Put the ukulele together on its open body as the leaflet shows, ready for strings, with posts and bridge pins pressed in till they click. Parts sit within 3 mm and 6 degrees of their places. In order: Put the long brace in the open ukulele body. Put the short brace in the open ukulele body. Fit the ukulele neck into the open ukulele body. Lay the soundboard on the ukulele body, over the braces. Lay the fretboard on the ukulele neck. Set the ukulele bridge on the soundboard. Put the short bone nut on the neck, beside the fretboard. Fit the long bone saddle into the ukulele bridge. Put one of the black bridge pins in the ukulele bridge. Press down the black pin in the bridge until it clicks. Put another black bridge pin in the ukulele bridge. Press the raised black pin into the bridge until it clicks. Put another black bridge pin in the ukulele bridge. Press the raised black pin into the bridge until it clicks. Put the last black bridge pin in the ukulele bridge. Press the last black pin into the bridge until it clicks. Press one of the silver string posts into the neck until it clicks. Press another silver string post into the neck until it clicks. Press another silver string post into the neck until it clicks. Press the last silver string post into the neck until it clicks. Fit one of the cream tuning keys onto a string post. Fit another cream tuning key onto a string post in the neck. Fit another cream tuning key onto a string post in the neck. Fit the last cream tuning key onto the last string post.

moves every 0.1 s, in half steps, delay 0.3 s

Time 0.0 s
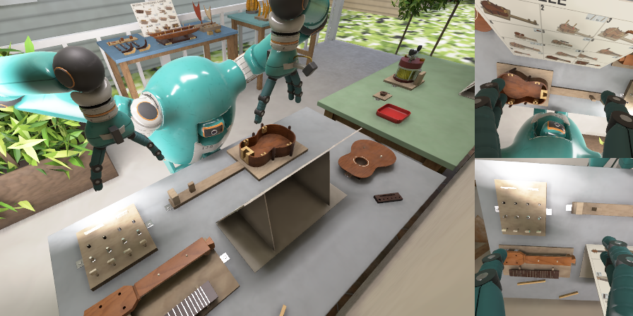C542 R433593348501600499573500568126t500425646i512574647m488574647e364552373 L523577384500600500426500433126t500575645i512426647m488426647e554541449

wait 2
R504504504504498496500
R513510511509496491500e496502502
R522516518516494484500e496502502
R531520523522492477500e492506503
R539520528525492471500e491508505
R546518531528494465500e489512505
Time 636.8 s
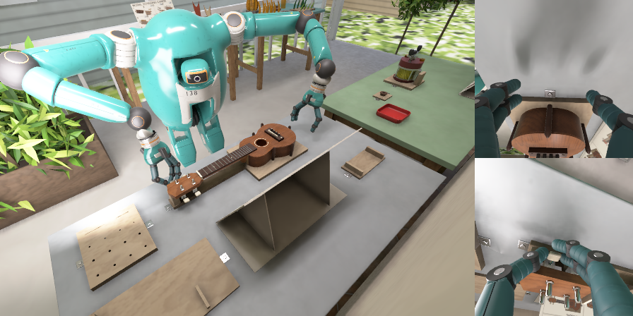C542 R437647385525594477551508586010t500484645i512506645m488516647e359554397 L568646463476596484557500418090t500554645i512447647m488447647e575565543

Ri500507501
hold
Rt500499500i500502500
hold
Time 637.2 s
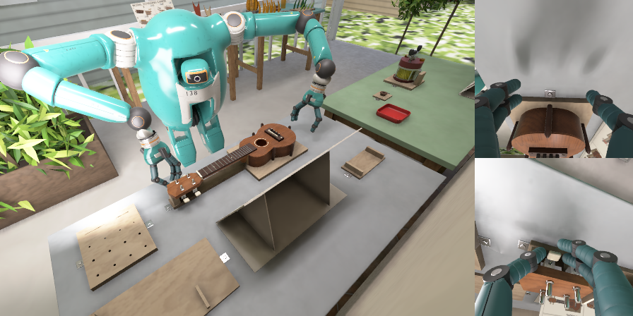C542 R437647385525594477551508586019t500481645i512514646m488519647e359554397 L568646463476596484557500418090t500554645i512447647m488447647e575565543

hold
R500486500
R500470500e495478507
R500462500
R500460498500502500500
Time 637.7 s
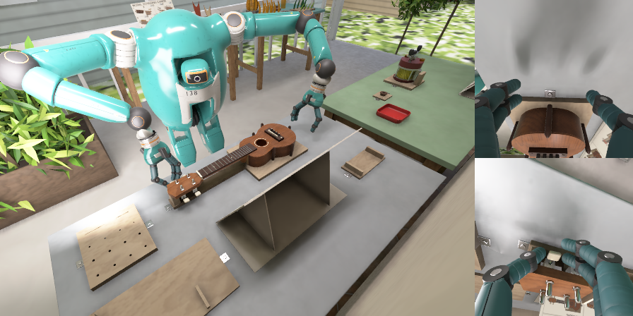C542 R437647385525594477551508586021t500480645i512518646m488518647e359554397 L568646463476596484557500418090t500554645i512447647m488447647e575565543

R502462496504510500500
R507462493510522499500
R509466489516538498500
R511472487520550498500
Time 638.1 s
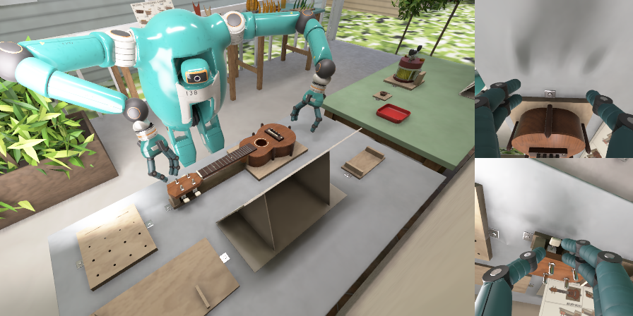C542 R437639385525594477552508585021t500480645i512518646m488518647e357549399 L568646463476596484557500418090t500554645i512447647m488447647e575565543

R512478484522558497500
R514480482522560499500e527492489
R516484482520562500500e531490488
R514488482520562502500
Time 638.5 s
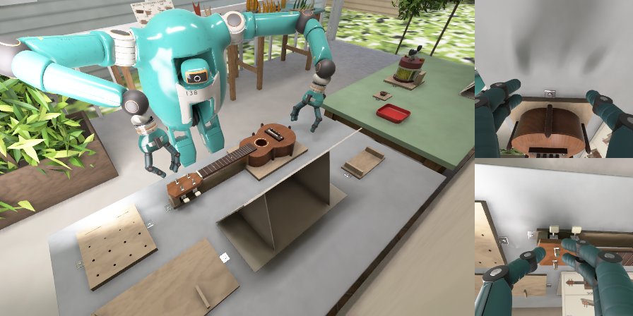C542 R439632383520596482576496565021t500480645i512518646m488518647e359546399 L568646463476596484557500418090t500554645i512447647m488447647e575565543

R514488482518562502500
R516492482517564504500
R516494480517564506500
R516496480517564506500
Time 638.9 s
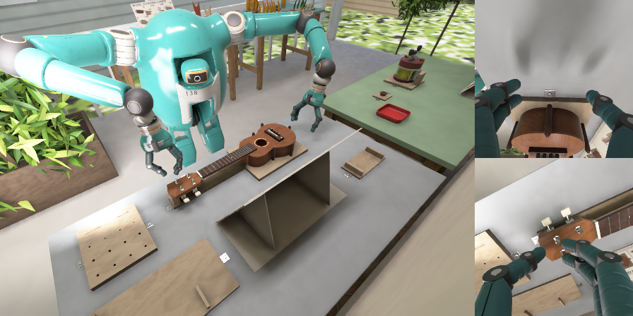C542 R442628379513599490597489522021t500480645i512518646m488518647e365545397 L568646463476596484557500418090t500554645i512447647m488447647e575565543

R516498480513564507500e541498489
R518500480511562509500e541496491
R518502480511562511500e545502491
R516506480512564513500
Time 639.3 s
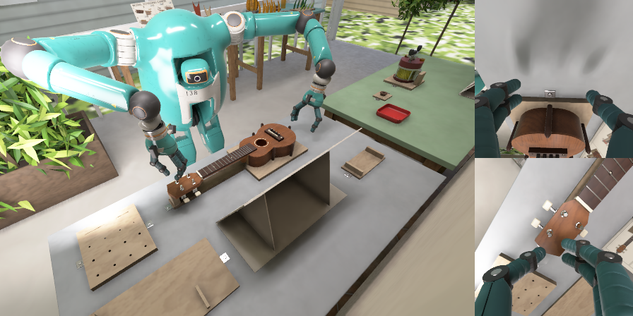C542 R445627375506600498596494472021t500480645i512518646m488518647e372546394 L568646463476596484557500418090t500554645i512447647m488447647e575565543

R516508480510564513500
R516510480508564513500
R516510480506564515500
R516512480506562517500e548508496
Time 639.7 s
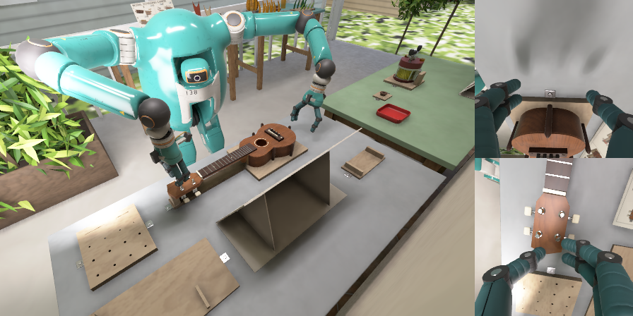C542 R449628371499600506572505430021t500480645i512518646m488518647e382546392 L568646463476596484557500418090t500554645i512447647m488447647e575565543

R514514482504562518500e552510496
R514514482502562520500e550514498
R514516484502562520500e550518500
R513520486502562520500e551524502
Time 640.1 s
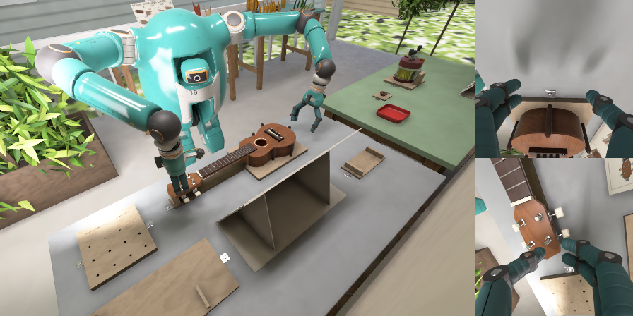C542 R452630367492599514529516406021t500480645i512518646m488518647e393549390 L568646463476596484557500418090t500554645i512447647m488447647e575565543

R511524487501560522500e551528504
R511526487499556522500e551530504
R507526491498546520500e543530505
R505522493498536514500e533524506
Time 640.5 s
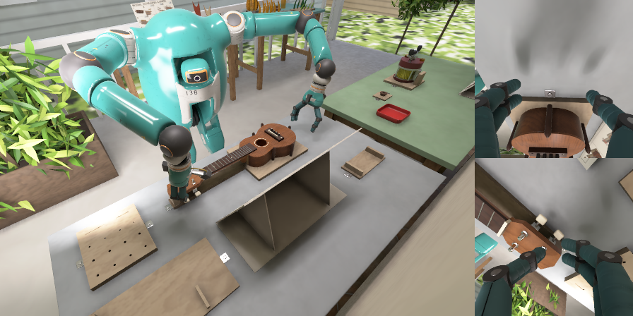C542 R455634363485596522480519404021t500480645i512518646m488518647e404553390 L568646463476596483557500418090t500554645i512447647m488447647e575565543

R502522496499524510500e523520505
R500526500499512506500e514522502
R500520500e504514500
hold
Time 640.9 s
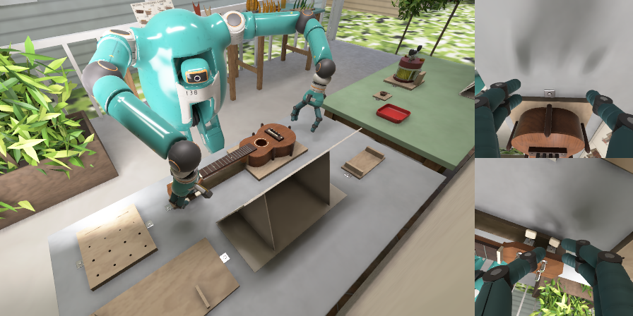C542 R456639362480594527448513416021t500480645i512518646m488518647e413560391 L569646463476596483557500418090t500554645i512447647m488447647e575565543

hold
hold
R500508502
R499518506500500502500
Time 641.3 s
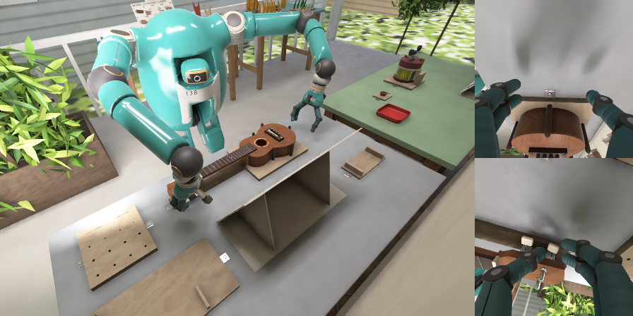C542 R456643362479594527445512417021t500480645i512518646m488518647e415563392 L568646463476596484557500418090t500554645i512447647m488447647e575565543

R499520506
R498514504
R496512504
R496512504
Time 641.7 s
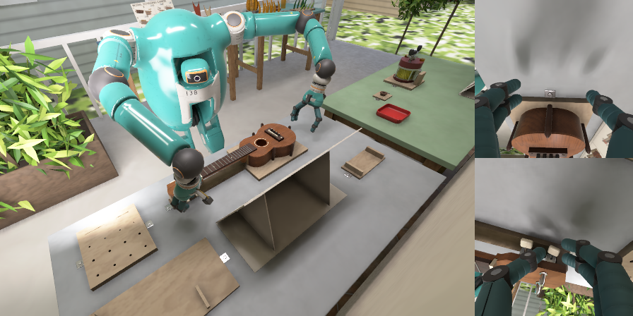C542 R456645362479594527445512417021t500480645i512518646m488518647e416564392 L568646463476596484557500418090t500554645i512447647m488447647e575565543

hold
hold
hold
Rt500504500i500496500m500494499
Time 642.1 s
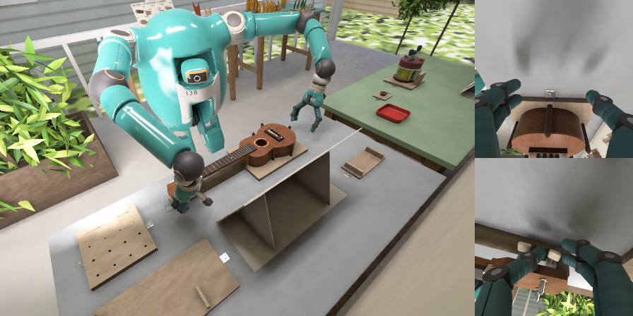C542 R456648363479594527445512417021t500480645i512518646m488518647e415565392 L568646463476596484557500418090t500554645i512447647m488447647e575565543

hold
Rt500504500i500496500
Rt500501500i500496500m500501500
Rt500499500i500496500
Ri500496500
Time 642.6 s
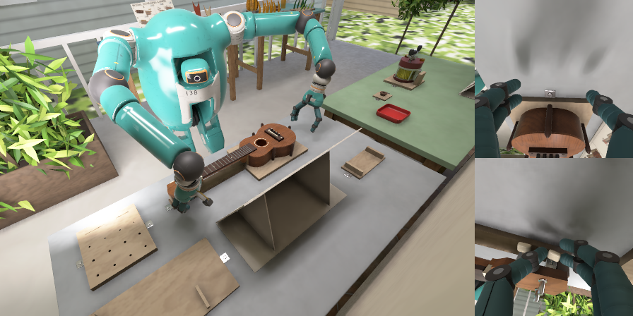C542 R456648363479594527445512417015t500483645i512515646m488515647e415565392 L568646463476596484557500418090t500554645i512447647m488447647e575565543

Ri500495500m500499500
Ri500495500
Ri500495500
Ri500498500
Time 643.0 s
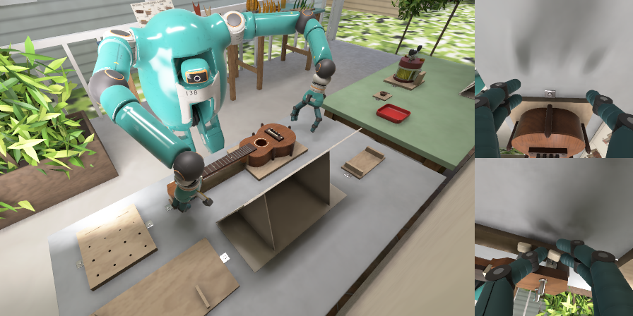C542 R456648363479594527445512417014t500482645i512511646m488516647e415565392 L568646463476596484557500418090t500554645i512447647m488447647e575565543

Rt500504499i500499499m500497499
Rt500506498i500498498m500495498
Rt500504499i500499499m500496499
Rt500503499i500499500m500495499
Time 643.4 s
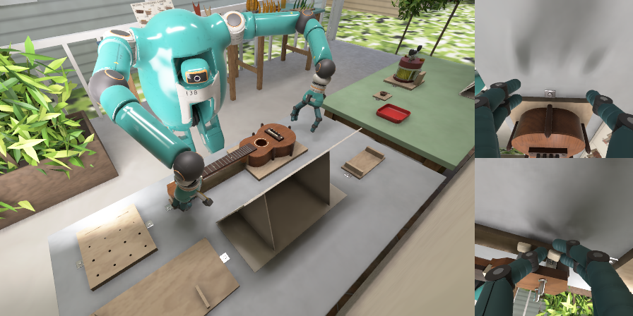C542 R456648363479594527445512417012t500482645i512506646m488516647e415565392 L568646463476596484557500418090t500554645i512447647m488447647e575565543

hold
Rm500495498
Rt500503499i500499500
R500500500502500498500m500494498
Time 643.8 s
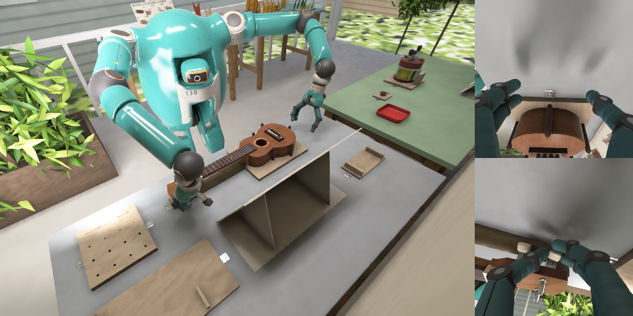C542 R456648363479594527445512417009t500485645i512505645m488515647e415565392 L568646463476596484557500418090t500554645i512447647m488447647e575565543

R500500498505500493500
R498500498507502489500
R498500500509502487500t500504499
R498500500509500489500
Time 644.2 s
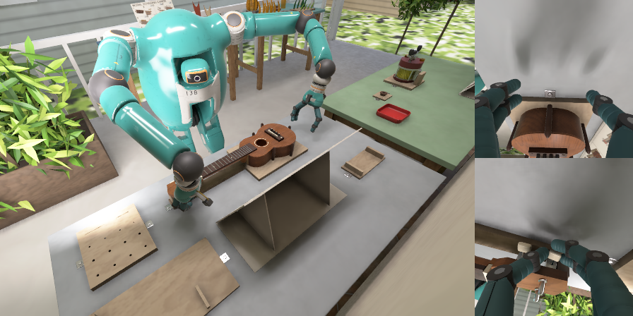C542 R456648363480594528445513417008t500485645i512504645m488515647e415565392 L568646463476596484557500418090t500554645i512447647m488447647e575565543

R498498500509500491500
R500498500507502493500
R500500500
hold
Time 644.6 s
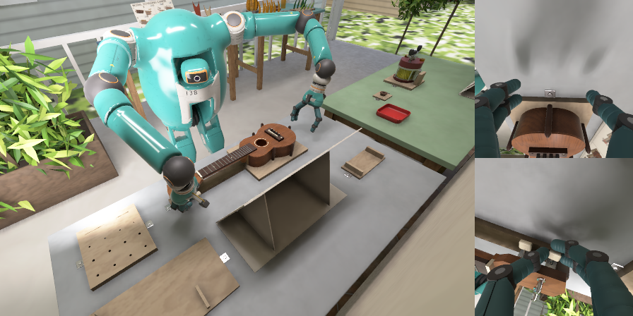C542 R456647363488593534446523419007t500485645i512504645m488515647e412567391 L568646463476596484557500418090t500554645i512447647m488447647e575565543

hold
Rt500502499m500495498
Rt500501500m500498500
Rt500499500i500501500m500501500
Rt500498500i500503500m500502500
Rt500496500i500504500m500503500
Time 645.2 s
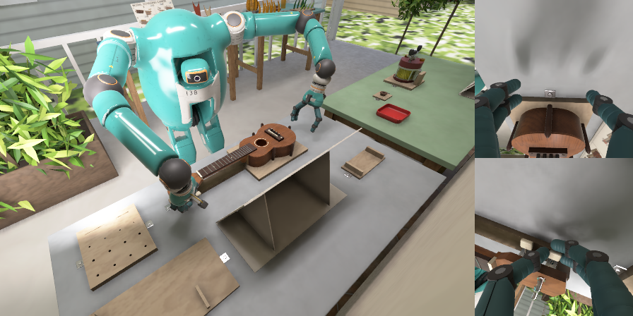C542 R456647363490593536446526420007t500485645i512504645m488515647e411568391 L568646463476596484557500418090t500554645i512447647m488447647e575565543

Rt500495500i500505500m500504500
Ri500512501
Rt500499500i500511501m500501499
hold
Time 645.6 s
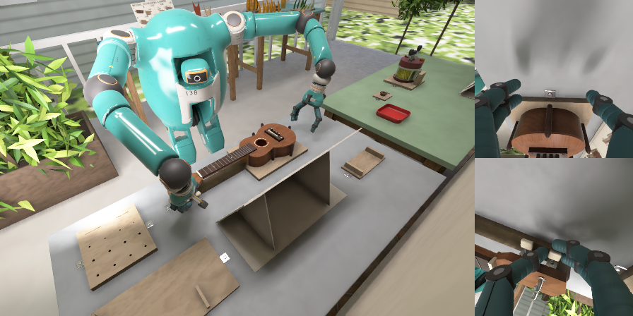C542 R456647363490593536446526420012t500483645i512506645m488517647e411568391 L568646463476596484557500418090t500554645i512447647m488447647e575565543

hold
Ri500502500
Rt500499500
hold
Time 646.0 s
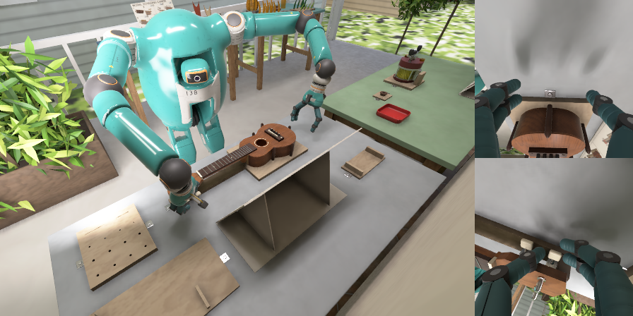C542 R456647363490593536446526420022t500480645i512517646m488520647e411568391 L568646463476596484557500418090t500554645i512447647m488447647e575565543

hold
R498488496
R497474494
R497468492
R495470493t500495500i500506500m500505500
R495468493t500489500i500511500m500511500
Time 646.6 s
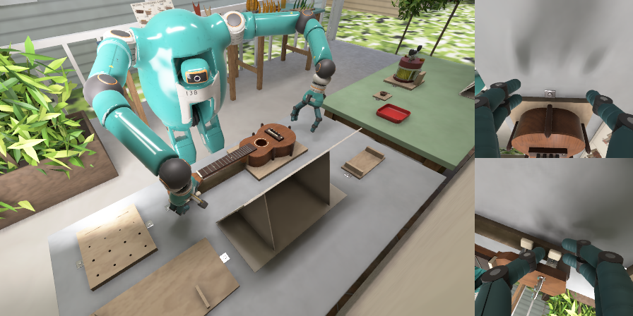C542 R455646363490593536446526420023t500479645i512519646m488520646e411567391 L568646463476596484557500418090t500554645i512447647m488447647e575565543

R495464493e498474500
R487456493
R473444493i500503500
R449440492
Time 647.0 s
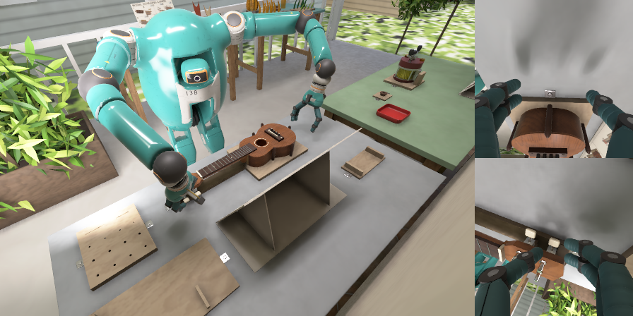C542 R454639361490593536446526420032t500475645i512524646m488524646e409563390 L568646463476596484557500418090t500554645i512447647m488447647e575565543

R428440490
R431446492
R445456494
R463466496
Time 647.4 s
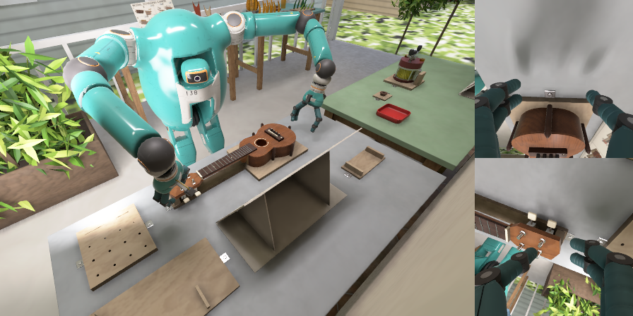C542 R448628360490593536446526420045t500468645i512530646m488530646e403555390 L568646463476596484557500418090t500554645i512447647m488447647e575565543

R477476497
R490488499
hold
hold
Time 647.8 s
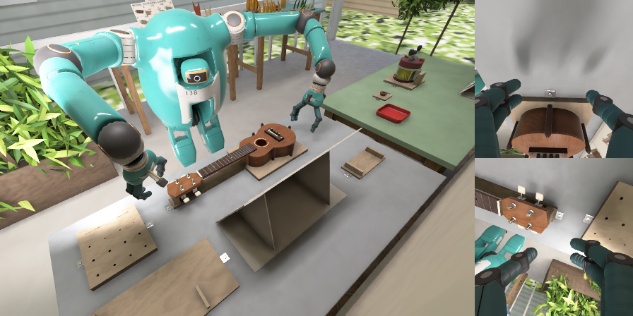C542 R436618358491593536446526420045t500468645i512530646m488530646e391549390 L568646463476596484557500418090t500554645i512447647m488447647e575565543

hold
R480498500500502500500e484488504
R454494503500506500500
R422492505498516500500
R398496504498526500500
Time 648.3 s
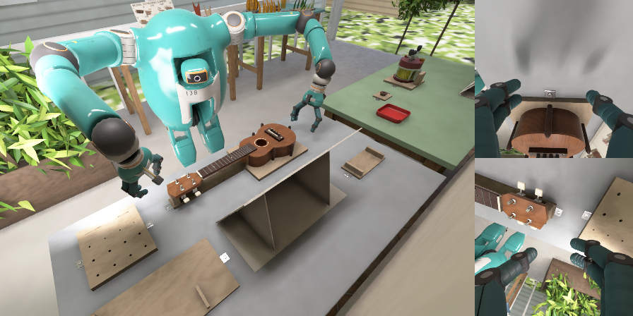C542 R434616358490593536446526420045t500468645i512530646m488530646e390548390 L568646463476596484557500418090t500554645i512447647m488447647e575565543

R382502504500536498500
R376508504500540500500
R374508504500542500500e408494541
R380508506500540500500
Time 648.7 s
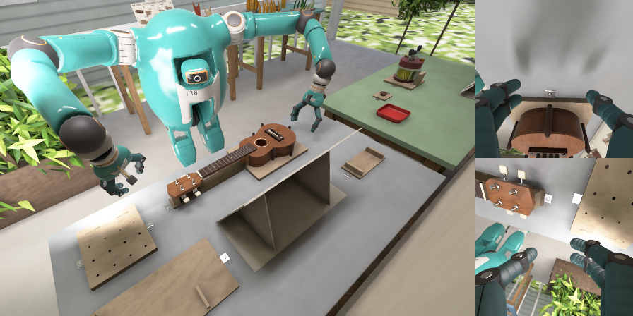C542 R419615359494593536437525426045t500468645i512530646m488530646e375545393 L568646463476596484557500418090t500554645i512447647m488447647e575565543

R394506508502530500500
R413506510502520502500
R441502509
R462500506500502500500
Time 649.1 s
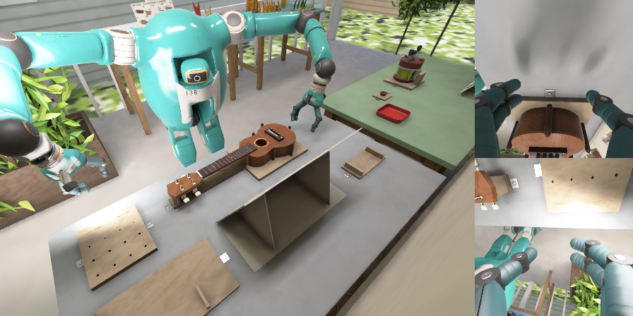C542 R392617360507593536418526449045t500468645i512530646m488530646e354543403 L568646463476596483557500418090t500554645i512447647m488447647e575565543

R482500502
R496500500
hold
hold
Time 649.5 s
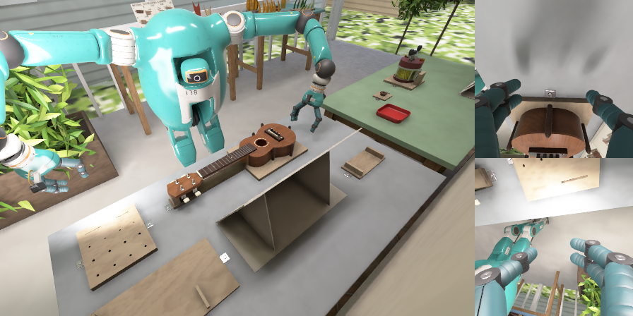C542 R378618362510593536414526457045t500468645i512530646m488530646e346544408 L568646463476596484557500418090t500554645i512447647m488447647e575565543

hold
hold
hold
hold
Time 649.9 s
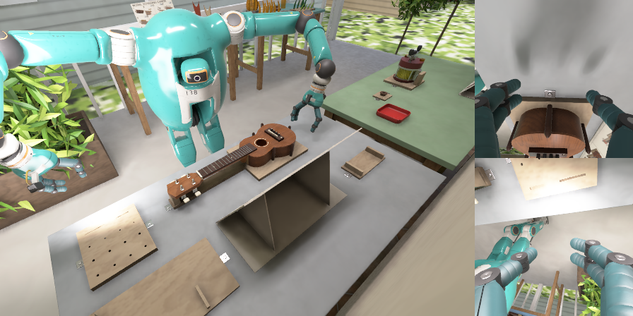C542 R377618362510593536414526457045t500468645i512530646m488530646e346544408 L568646463476596484557500418090t500554645i512447647m488447647e575565543

hold
hold
hold
hold
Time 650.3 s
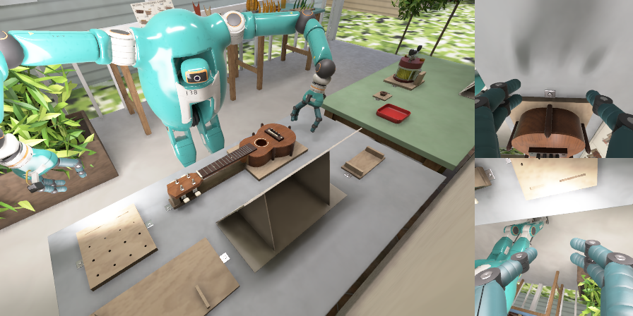C542 R377618362510593536414526457045t500468645i512530646m488530646e346544408 L568646463476596484557500418090t500554645i512447647m488447647e575565543

done
